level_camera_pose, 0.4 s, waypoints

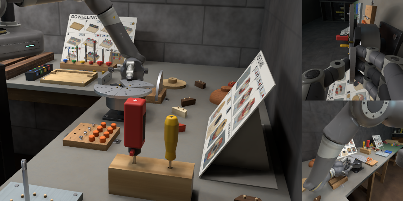R -70 372 1295, -2 5 -100, 3 100 5, 3, tips 0 -15 175, 30 12 178, 0 12 178, -30 13 178. Camera 478, 1 33 95, 100 -3 0
R482593574498505400503600505003t500500500i500500500m500500500r500500500

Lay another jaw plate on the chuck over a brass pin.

R487593573498505400503600505000t500512495i500495499m500494498r500492497
